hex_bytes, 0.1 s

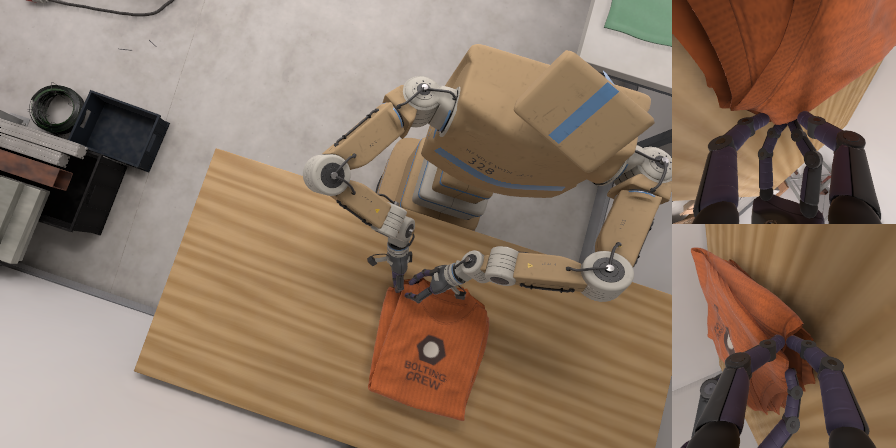R 190 1147 -75, 9 69 -71, -9 72 69, 1, tips 0 -7 148, 0 10 149. L 231 1137 -81, -58 76 -29, -39 -57 -73, 33, tips 0 24 146, 0 -25 147. Base. Camera 1216, 0 99 10, 100 0 0

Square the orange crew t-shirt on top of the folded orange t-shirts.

800800800800800800FFF8008277E98007CC7E980D824810800800800A93800800800800800800800800800
